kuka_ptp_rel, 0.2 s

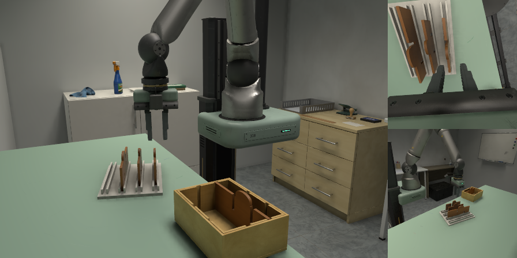R joints 38 22 -33 124 20 38 114, 200 -373 135, 0 0 -100, 32 95 0, 28. Torso joints 529. Camera 997 -644 361, -88 42 -24, 43 90 -1

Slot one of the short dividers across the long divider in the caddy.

PTP_REL {A1 1.89, A2 0.14, A3 -0.10, A4 0.74, A5 0.57, A6 -0.79, A7 -2.58}
